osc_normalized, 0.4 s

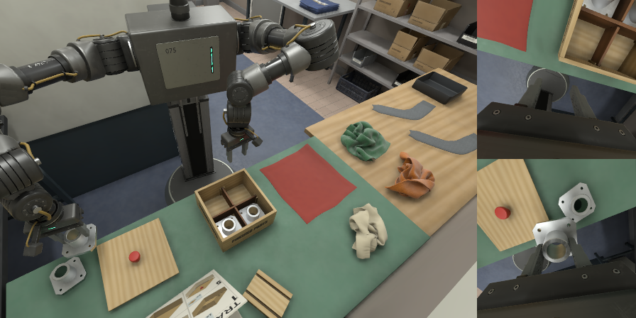R 532 -471 971, 0 0 -100, 0 -100 0, 47. L 409 77 972, 1 0 -100, 23 -97 0, 55. Base. Camera 935 -152 1639, -58 26 -77, 37 93 4

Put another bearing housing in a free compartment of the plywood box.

[0.020, 0.594, 0.039, 0.005, -0.001, 0.082, 0.32, -0.034, 0.508, 0.005, 0.000, 0.000, 0.000, -0.01, 0.000, 0.000, 0.000]
